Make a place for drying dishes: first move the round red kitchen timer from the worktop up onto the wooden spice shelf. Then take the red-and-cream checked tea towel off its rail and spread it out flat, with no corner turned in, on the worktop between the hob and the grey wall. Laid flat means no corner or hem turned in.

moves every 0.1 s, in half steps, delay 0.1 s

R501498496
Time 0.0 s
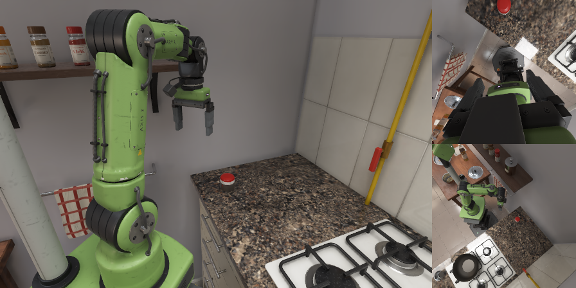C526 R485569415500600500592500460094e464503354

R506512507505500498500
R515536521513500494500
R525558534518500492500
R532570543523502490500
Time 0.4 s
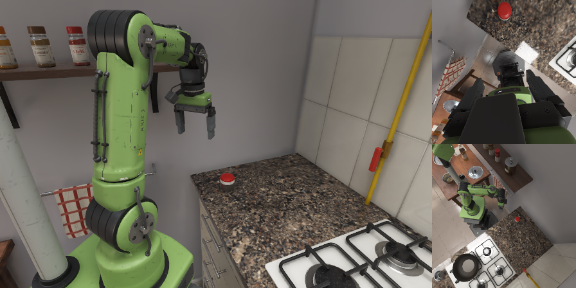C526 R487574418503600506592500460094e465503354

R536578549526502489500
R538582552529500488500
R538582552529500488500
R536580551529502488500
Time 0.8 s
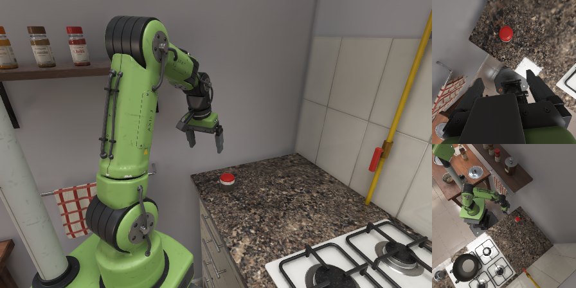C526 R495594431512596526591500459094e470506362

R536580551529502488500
R538580552529500488500
R536580549529500488500
R536578549529502488500
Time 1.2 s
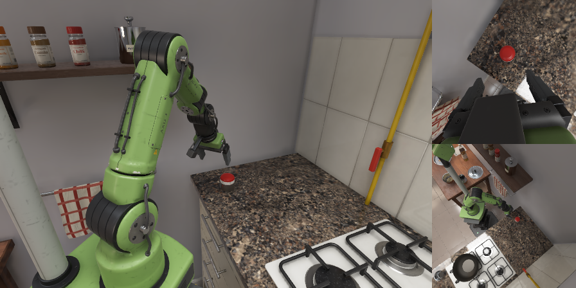C526 R502609441519589542591500459094e476510371

R533572546527502487500
R529564540524500488500
R524552531521500491500
R520542525517500494500
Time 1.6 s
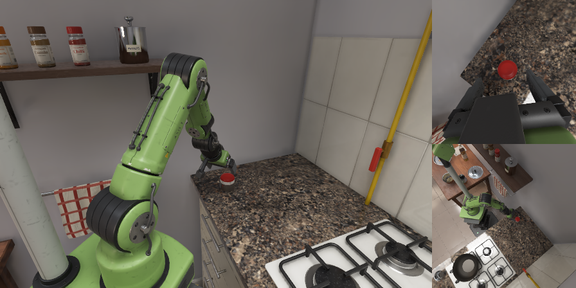C526 R509626452527577558591500458094e486524386

R513526516510500496500
R507510505
hold
hold
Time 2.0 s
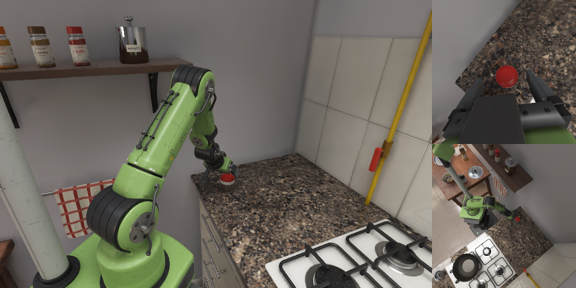C526 R511630454528573562591500458094e488528389

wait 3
R501496498
hold
hold
R501502498503500499500
R509524510
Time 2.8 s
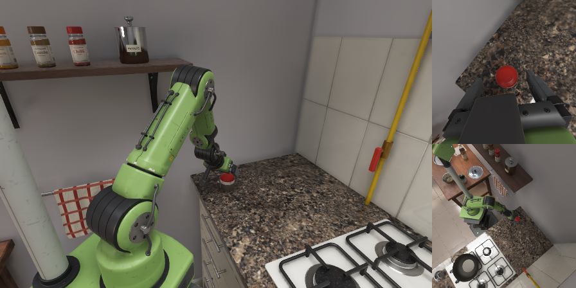C526 R511630454529573562591500458094e488529390

R515548523505502498500
R516560526505502498500
R512558520
R508546512503500499500
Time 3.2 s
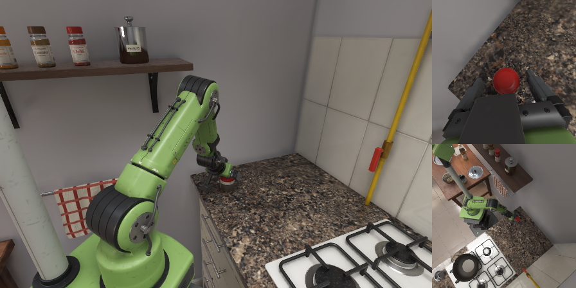C526 R514639458530571563590500457094e491537395

R504534506
R504522501
R502514501
R502506501
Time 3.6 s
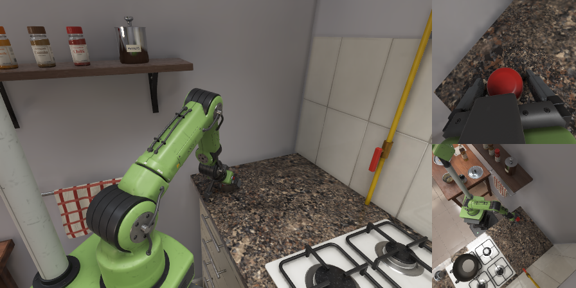C526 R515648461530571564590500457094e494546400

R501500498
hold
hold
R501498498500500500460
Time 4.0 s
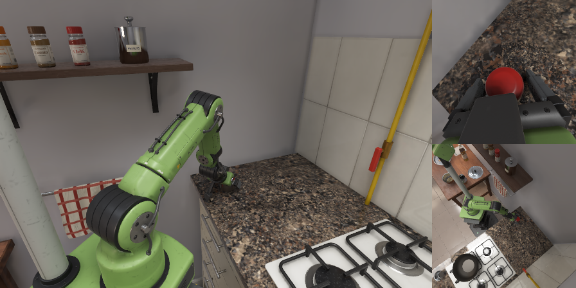C526 R515648461530570564590500457094e494546400

R501498498500500500460
R501498498500500500460
hold
R499498497500500500469
hold
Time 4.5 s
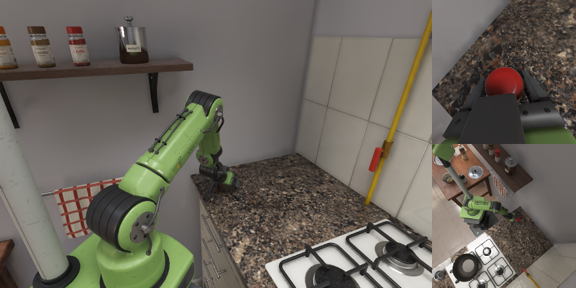C526 R515648461530571564590500457066e494546400

hold
hold
R500476500
R502452501
R504426501
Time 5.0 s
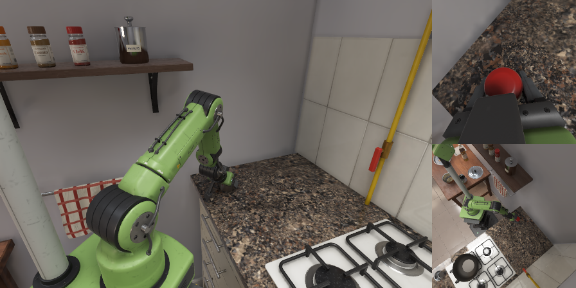C526 R515646461530571564590500457065e493542398

R504408501
R504396501
R504390501
R503386499
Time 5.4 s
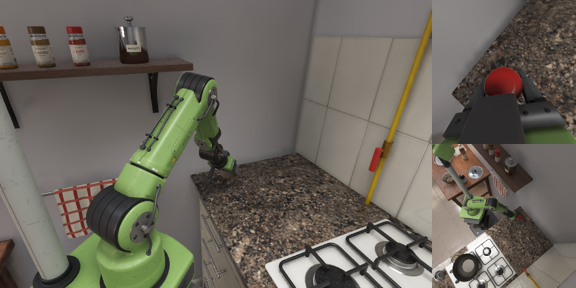C526 R516629462530571564590500457065e489531392

R503386493
R503388486500502500500
R505388483
R506388479500504500500
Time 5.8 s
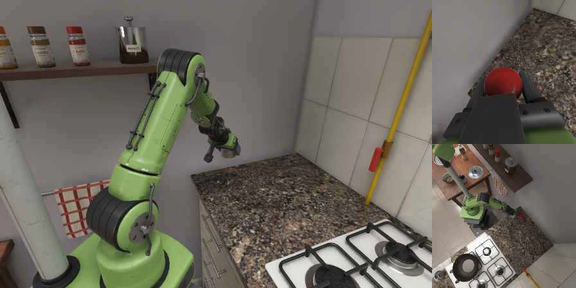C526 R516602460531571564590500456065e481515376

R506390474
R505390472500504500500
R505390472
R505390472500504500500
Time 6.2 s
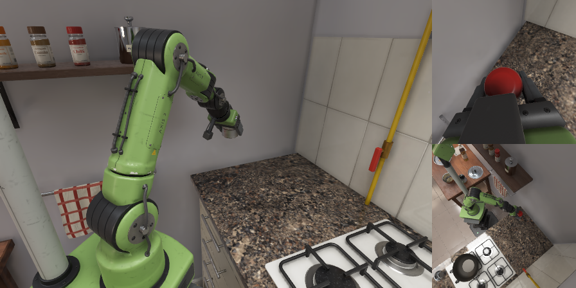C526 R517582456532571563589500454065e475508367

R505390472
R506392470502504501500
R507390471
R507390473501504498500
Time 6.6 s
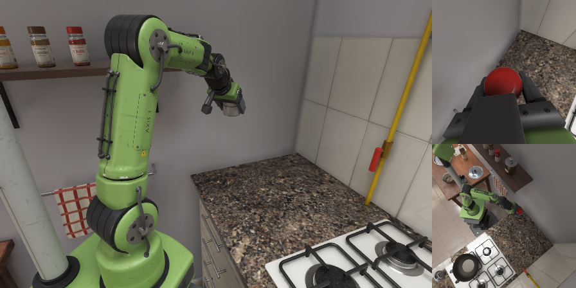C526 R518556449534571562588501452065e468503354

R507390473
R502392473500502500500
R497392475
R479394483500496500500
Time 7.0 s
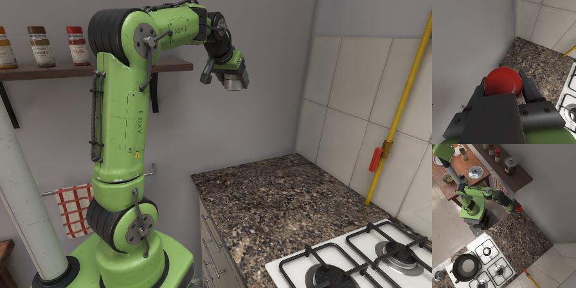C526 R518533443535571561587500450065e466502351

R457402494500490500500
R430424509500482500500
R408448521502476501500
R395472531502472501500
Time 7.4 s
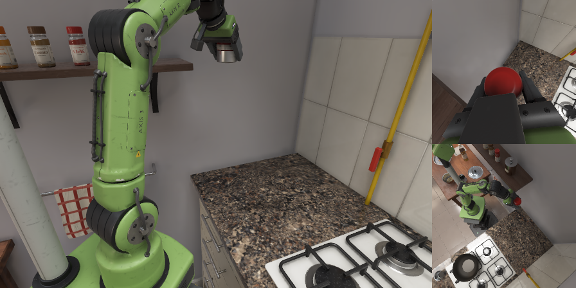C526 R507514443529571564591500459065e465503353

R393488537500470500500
R395496538500470500500
R400498535502472501500
R413502524502478501500
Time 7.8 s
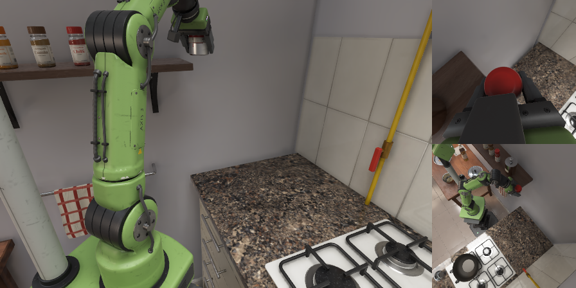C526 R484512452515571569598500479065e462503356

R428506512500484500500
R448510501500490500500
R465512495
R480510492
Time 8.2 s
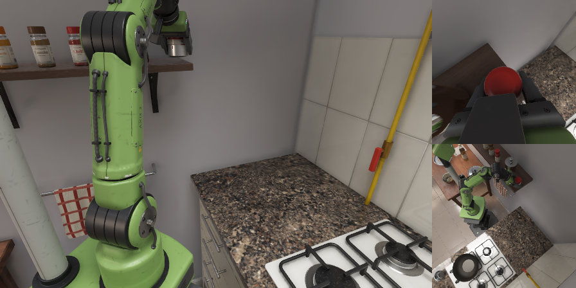C526 R470514455508571570599500489065e460503356

R486506492
hold
hold
hold
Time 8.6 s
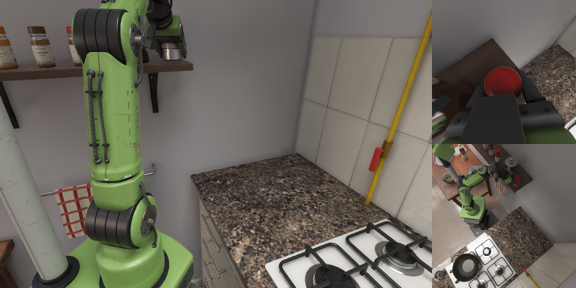C526 R467516454507571570599500489065e458502354

hold
R502496494
R503496493
hold
hold
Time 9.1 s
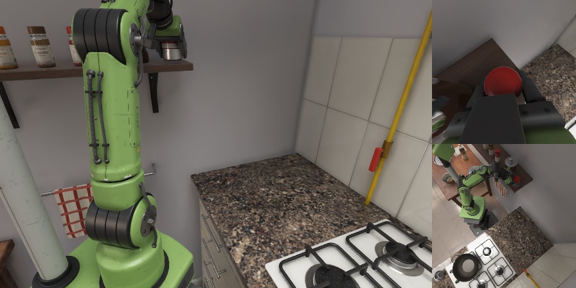C526 R467516454507571570599500489065e458502354

hold
R501498496
R501502496
R501506496
R501506496
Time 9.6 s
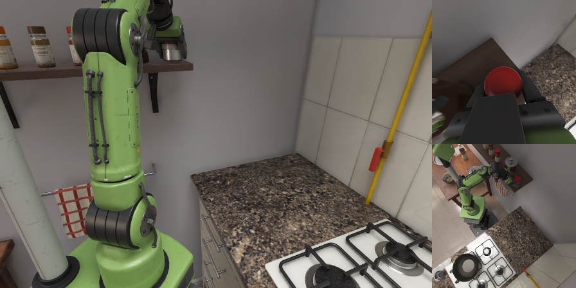C526 R467518454507571570599500489065e458502353

R501504496
R501506496
R502506494
R501496496
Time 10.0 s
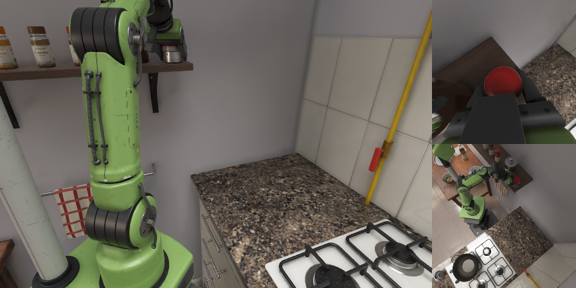C526 R467518454508570571599500489065e458502352

hold
hold
hold
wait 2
R502498494500498500529
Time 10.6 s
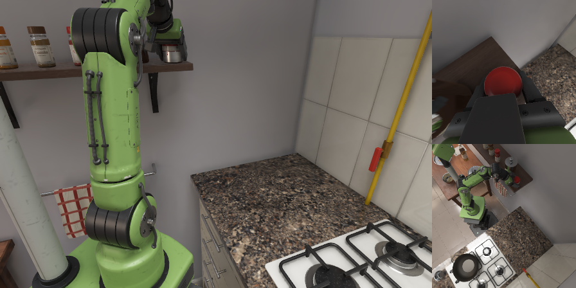C526 R467518454507571570599500489065e458502353

hold
hold
hold
hold
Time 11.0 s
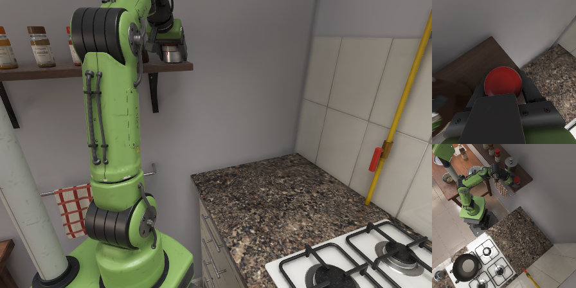C526 R467518454507571570600500490078e459502353

hold
hold
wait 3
R499486476
R497474454
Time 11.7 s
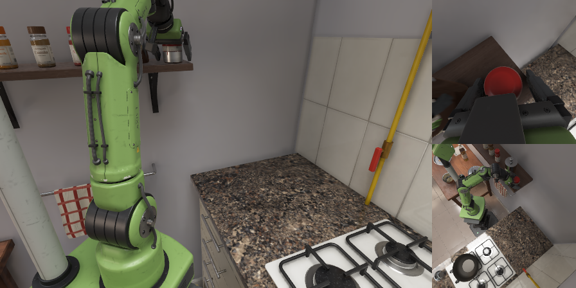C526 R467518454507571570600500490094e459502353

R495464431
R500458420501502498500
R527466420499504493500
R558478430496506488500
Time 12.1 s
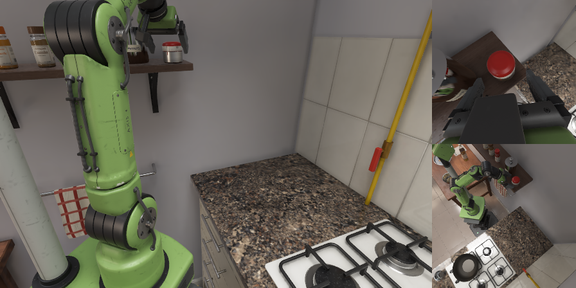C526 R467511439508570571599499489094e456501343

R590496452491510484500
R610508473490512481500
R617516482489510478500
R615520481492508477500
